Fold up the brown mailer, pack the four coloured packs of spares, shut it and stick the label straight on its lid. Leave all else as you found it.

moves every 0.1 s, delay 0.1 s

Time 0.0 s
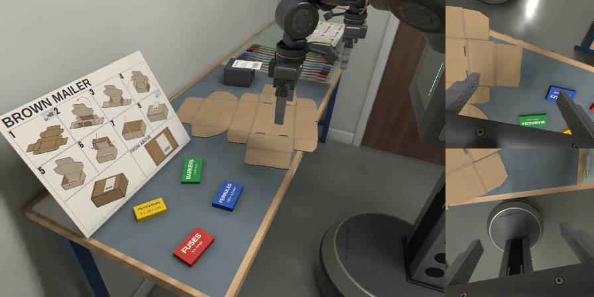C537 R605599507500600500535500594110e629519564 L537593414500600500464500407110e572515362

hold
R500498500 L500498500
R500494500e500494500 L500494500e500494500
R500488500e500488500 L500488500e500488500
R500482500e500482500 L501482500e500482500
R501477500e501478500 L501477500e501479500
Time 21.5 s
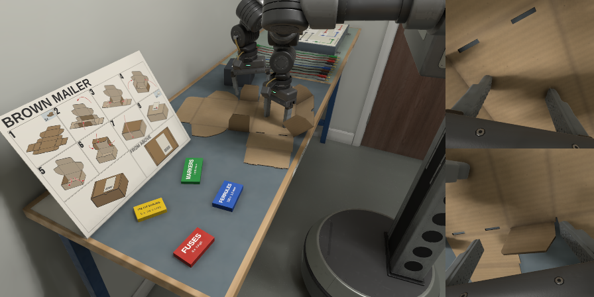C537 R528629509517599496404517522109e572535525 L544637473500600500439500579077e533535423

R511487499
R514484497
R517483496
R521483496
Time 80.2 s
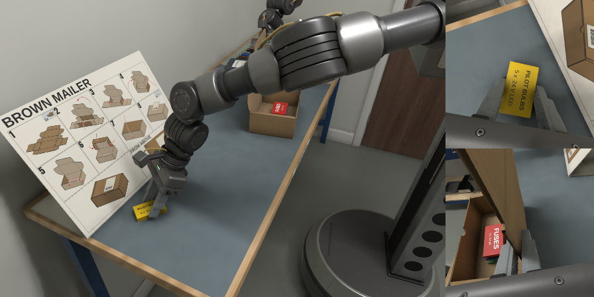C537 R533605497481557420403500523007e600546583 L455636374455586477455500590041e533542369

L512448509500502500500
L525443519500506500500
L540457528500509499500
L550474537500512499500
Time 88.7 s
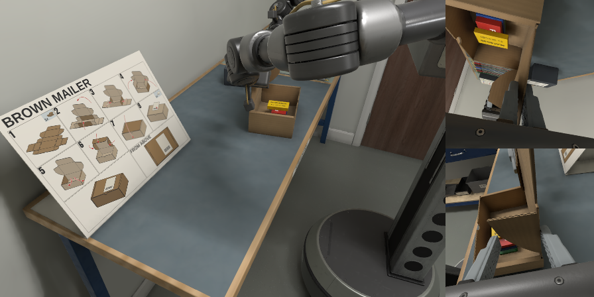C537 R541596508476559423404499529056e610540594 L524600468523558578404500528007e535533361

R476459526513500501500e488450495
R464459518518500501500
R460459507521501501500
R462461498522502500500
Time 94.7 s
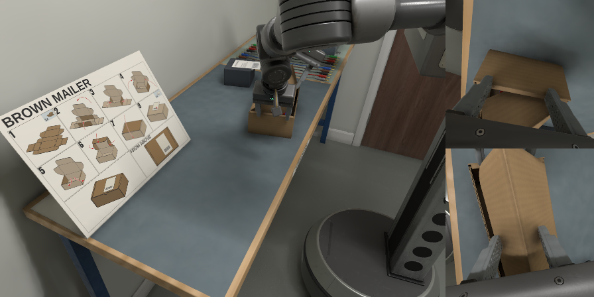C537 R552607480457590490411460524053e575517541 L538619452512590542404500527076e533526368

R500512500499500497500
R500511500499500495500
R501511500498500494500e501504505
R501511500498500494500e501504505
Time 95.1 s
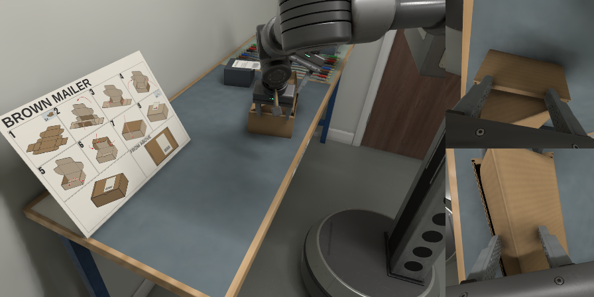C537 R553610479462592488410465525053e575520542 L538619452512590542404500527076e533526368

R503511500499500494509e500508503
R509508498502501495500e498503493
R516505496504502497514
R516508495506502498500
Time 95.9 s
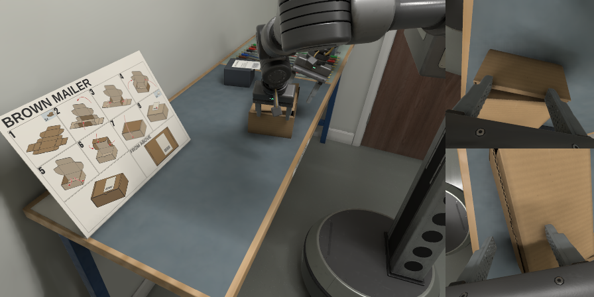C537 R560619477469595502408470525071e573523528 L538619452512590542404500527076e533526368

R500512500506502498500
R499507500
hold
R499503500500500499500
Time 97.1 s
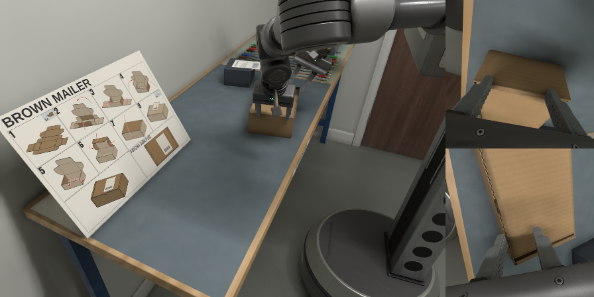C537 R559610491460591511412459523027e575509530 L538618451511591539404500527076e532525369

R495488563502498514500 L496468520489499503460
R495491564500496515500 L494467535485499504460
R494496562498495516500 L493470545483500504460
R493500559497494517500e535522590 L492473547482500504460
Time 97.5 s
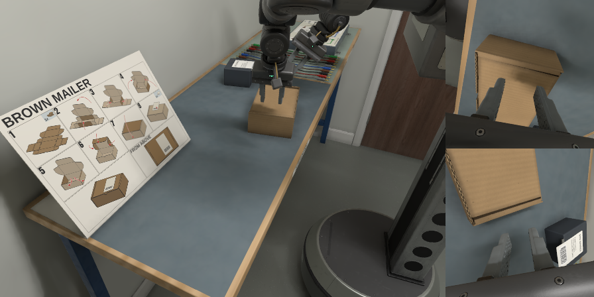C537 R557606516442581509421442520027e581509553 L536606462506597523403500526028e530511391

R494501548497494515500e546530592 L493478538485500504472
R496500536498495512500 L495483528489500503500
R497499528499496510500 L496486521491500503500
R496499526499496509500 L496487520492500502500
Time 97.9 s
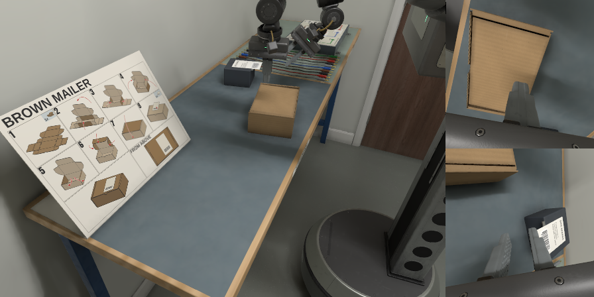C537 R555607532429570502431430517027e602523588 L533599475502600505403501525000e534503416

R496499529498496509500 L497490516494500502500
R496499533498496510500
R495497533498496511500
R494496529498495511500
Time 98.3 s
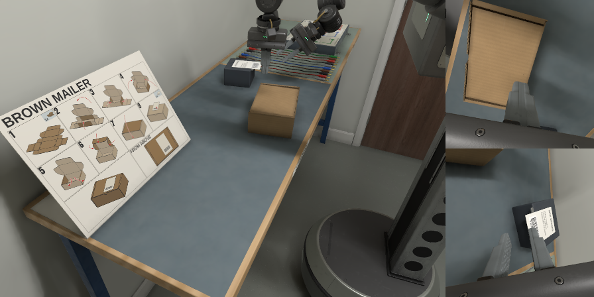C537 R554607545421561497439422515027e635543607 L533596480500600499403500525000e537501424

R495496518499496508500
R496497507499498505500
hold
hold
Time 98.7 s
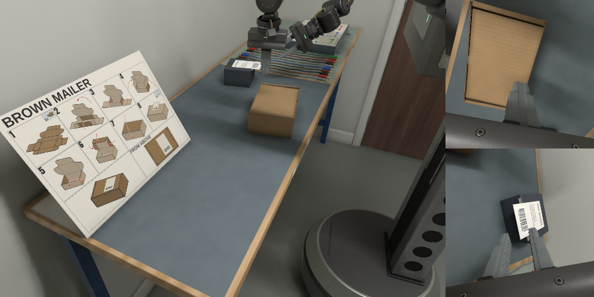C537 R553606550417555494444418514027e645547609 L533596479500600500403500525000e537501423

R500500499
R497503498501500504495
R491509499502499511500
R486515501504499516500e504544488
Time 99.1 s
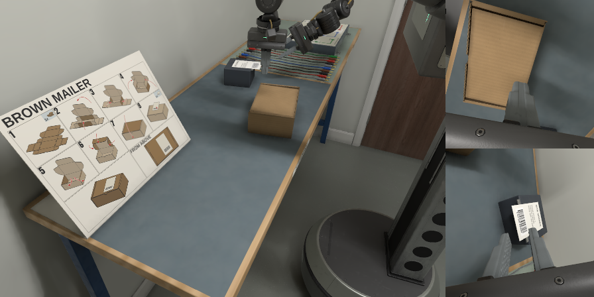C537 R551607550414550494449415513026e646552608 L533596479500600500403500525000e537501423

R485517504505500519500e500547484
R484517505505501521500
R484517504505501521500
R483514502504501518500
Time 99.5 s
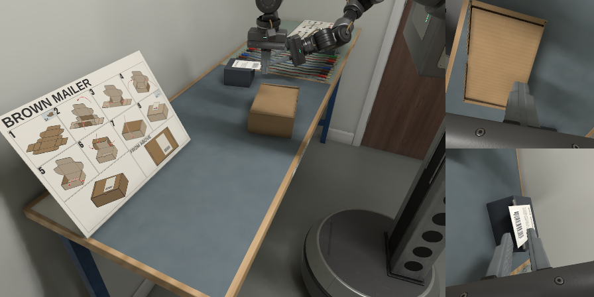C537 R545614552404527497473404507022e645570601 L532596480500600500403500525000e537501423

R481509500503500512500
R479506500
R478504500
R481503500
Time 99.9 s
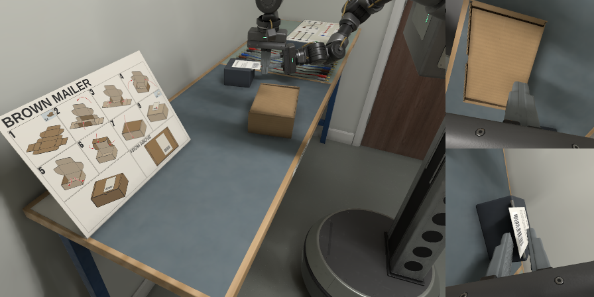C537 R537617552401517497483401504022e641576596 L532596480500600500403500525000e537501423

L500500500
hold
hold
R501500500500500500478
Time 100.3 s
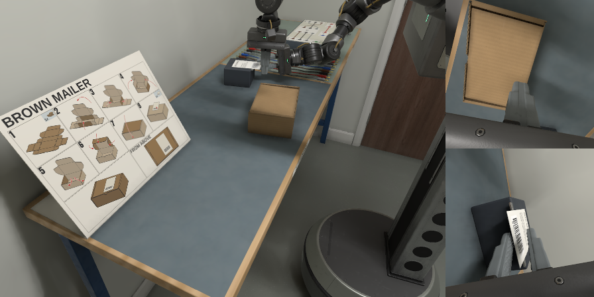C537 R535618552401517498483401504022e639577595 L532596480500600500403500526000e537501423

hold
hold
hold
hold
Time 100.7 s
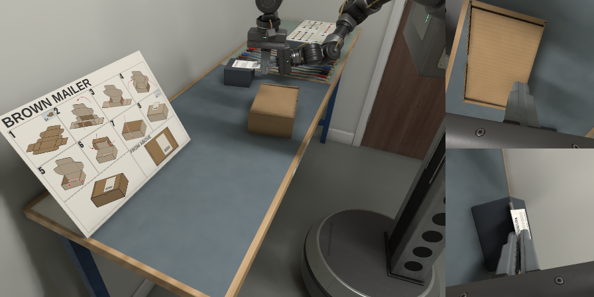C537 R535618552401516498483401504000e639577595 L532596480500600500403500526000e537501423

hold
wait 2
R500500499
hold
hold
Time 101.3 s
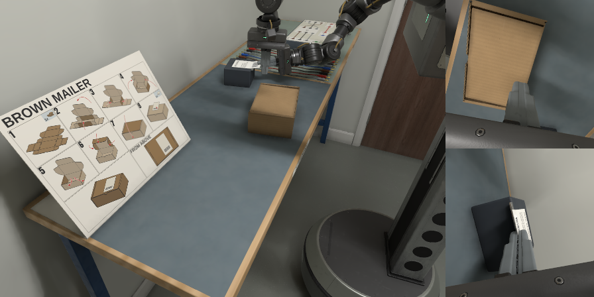C537 R535618552401517498483401504000e639577595 L532596480500600500403500526000e537501423

hold
hold
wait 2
R501489498
R503478498e500487507
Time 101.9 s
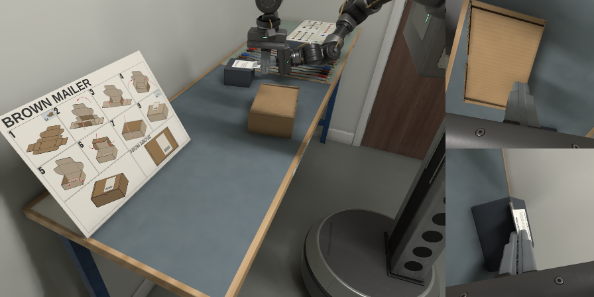C537 R534617552401517498483401504000e639576596 L532596480500600500403500526000e537501423

R508470497
R512468495
R517474483
R520481468
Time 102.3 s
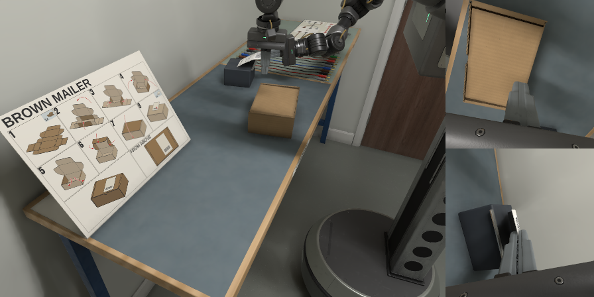C537 R539605549401517498483402504000e641572599 L533596480500600500403500525000e537501423

R517490455
R512496448500501500500e483539468
R508499445e480544459
R508501444e487551450
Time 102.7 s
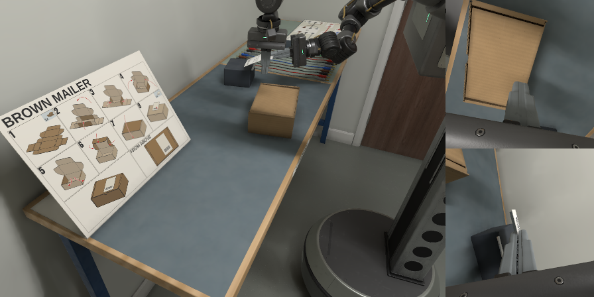C537 R544603529401517498483402504000e636585588 L532596480500600500403500525000e537501423

R509500444e502558441
R510500445500501501500e514561432
R510499445e522557424
R509499445e527550419
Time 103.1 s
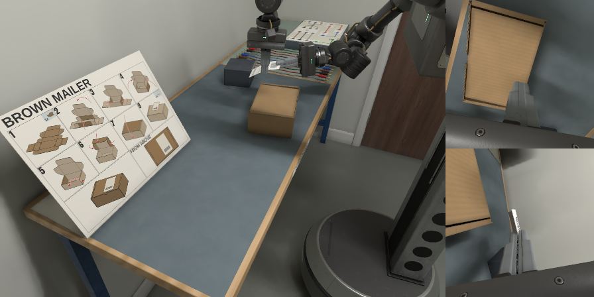C537 R548603507401517499483402505000e639608562 L532596480500600500403500525000e537501423

R508499446e524539420
R508501447e521528424
R507505454500501500500e520518437
R506510463
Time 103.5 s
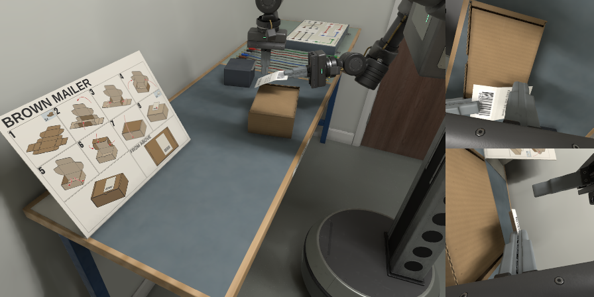C537 R551603486401517500483402505000e648620532 L532596479500600500403500525000e537501423

R504508479
R502504492
hold
hold
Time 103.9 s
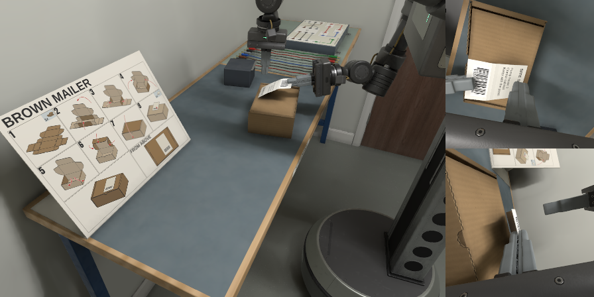C537 R552606481401517500483402505000e650621527 L532596480500600500403500526000e537501423

hold
hold
R502508500 L504512512
R503516500 L507524523500501500500e505516527
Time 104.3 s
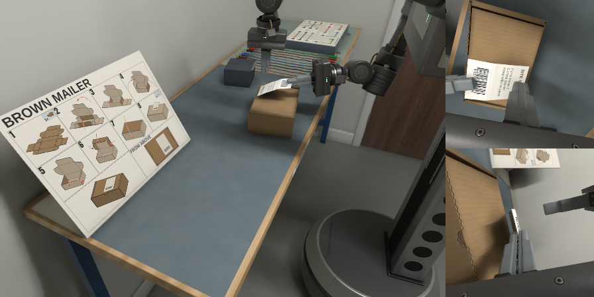C537 R552606481401517500483402505000e650621527 L533597481500600500403500525000e537502425

R504520501 L506532521
R505518501 L502530510
R504512499500499500500 L501528501
L500525497
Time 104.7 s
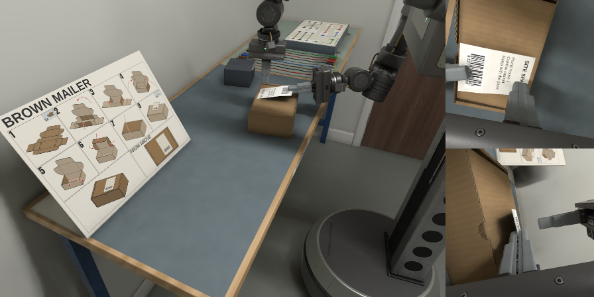C537 R554613481401517500483402505000e653622530 L534610487500600500404500526000e537511432

L500521498
L500517500
L501514501
L500511500
